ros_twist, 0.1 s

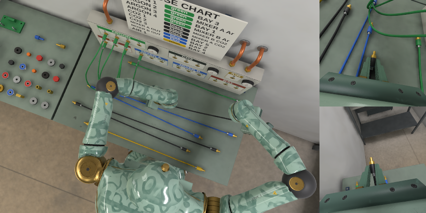R 475 -341 1038, 0 -64 -76, -100 -1 0, 15. L 461 198 836, -3 65 -76, 100 4 0, 15. Base. Camera 254 35 2072, 15 5 -99, 35 -94 0

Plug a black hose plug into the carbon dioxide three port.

right_twist: {linear: {x: -0.004, y: 0.009, z: -0.060}, angular: {x: 0.00, y: 0.00, z: 0.17}}
right_gripper: {position: 0.000}
left_twist: {linear: {x: 0.006, y: -0.019, z: 0.140}, angular: {x: 0.00, y: 0.00, z: -0.18}}
left_gripper: {position: 0.000}
cmd_vel: {linear: {x: 0.000, y: 0.000}, angular: {z: 0.00}}
